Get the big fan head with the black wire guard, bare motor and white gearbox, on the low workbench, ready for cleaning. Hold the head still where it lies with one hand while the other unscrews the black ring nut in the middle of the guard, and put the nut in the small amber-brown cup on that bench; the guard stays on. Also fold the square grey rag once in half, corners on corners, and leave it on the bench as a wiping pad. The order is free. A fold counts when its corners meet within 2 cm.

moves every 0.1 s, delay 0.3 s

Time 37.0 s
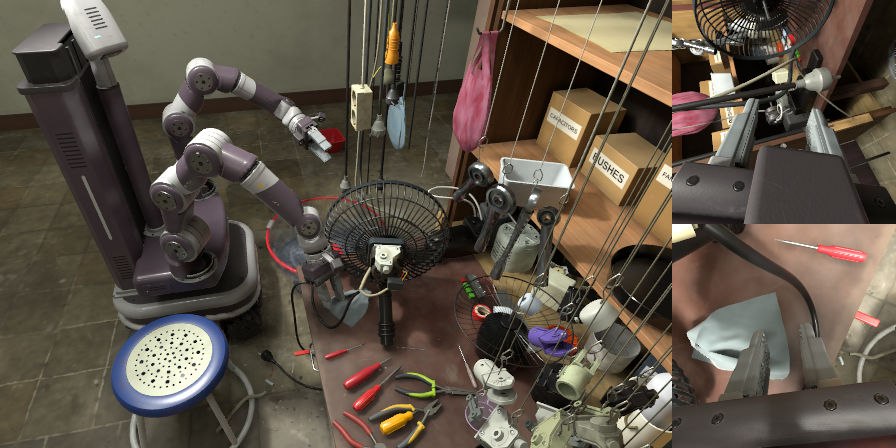C540 R499713429528592471429500430032e429619458 L494668541564532430498592540050e400616563

hold
hold
hold
hold
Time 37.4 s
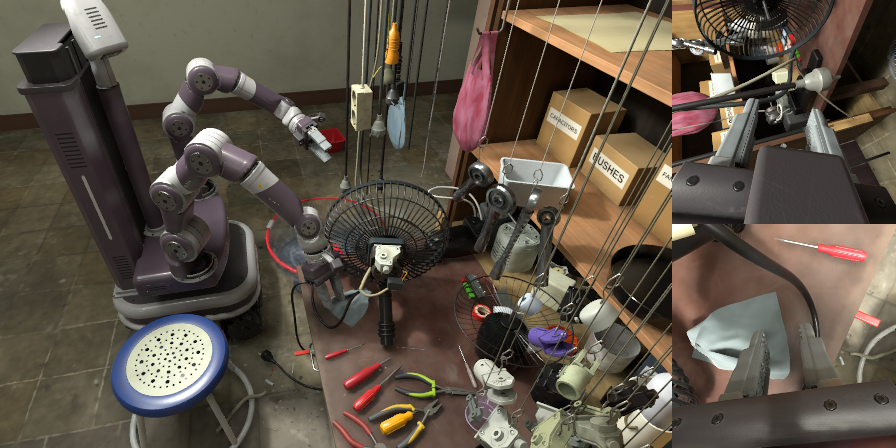C540 R499713429528592471429500430032e429619458 L494668541564532430498592540050e400616563

hold
hold
hold
hold
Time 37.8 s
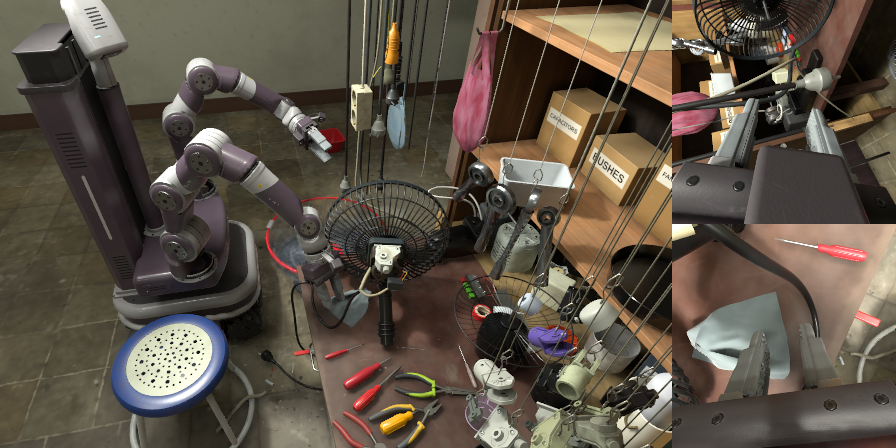C540 R499713429528592471429500430032e429619458 L494668541564532430498592540050e400616563

hold
hold
hold
hold
